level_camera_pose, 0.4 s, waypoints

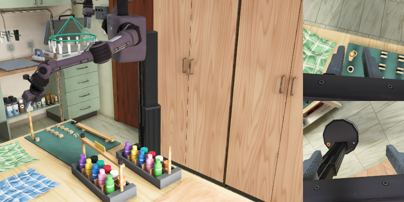R -438 262 2199, -9 99 -10, -39 6 92, 110. L -667 613 1616, -50 79 34, 56 0 83, 29. Base. Camera 827, 0 34 94, 100 0 0
R391565800491599490461506592110 L333653654450579534556500583029 B500500500

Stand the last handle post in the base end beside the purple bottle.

L331655656450579536558500581029
